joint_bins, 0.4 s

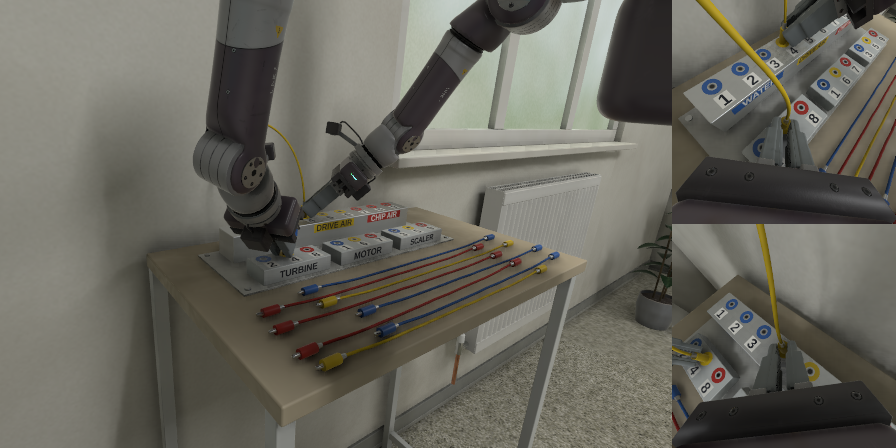R joints -14 78 22 48 104 26 47, 634 48 73, 46 55 -70, 76 -65 0, 12. L joints 17 69 30 67 94 43 19, 534 174 49, 41 -58 -70, -82 -57 0, 11. Torso joints 892. Base. Camera 10 507 284, 73 -62 -30, -63 -78 6

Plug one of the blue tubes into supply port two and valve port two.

129 125 131 130 130 129 125 69 129 126 129 130 128 128 127 71 128 128 128 128
